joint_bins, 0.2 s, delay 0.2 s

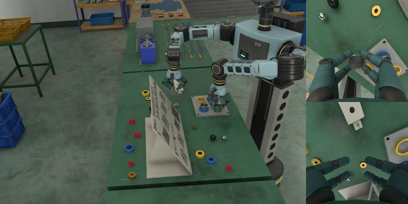R joints 82 53 -85 104 85 -90 -77, 470 -215 76, -1 1 -100, -62 79 1, 28, tips 19 -21 109, 19 23 110, -19 23 109, -19 -23 109. L joints 109 30 -111 112 -79 75 4, 404 74 95, 0 2 -100, 29 -96 -2, 16, tips 20 15 130, 19 -18 130, -19 -18 130, -19 17 130. Torso joints 688. Base. Camera 1212 897 889, -39 -73 -56, -86 50 -6

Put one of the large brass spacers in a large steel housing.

128 122 128 101 128 130 94 59 128 128 128 128 128 128 128 128 128 128 128 128 125 99 132 110 132 127 140 2 128 128 128 128 128 128 128 128 128 128 128 128 128 128 128 128
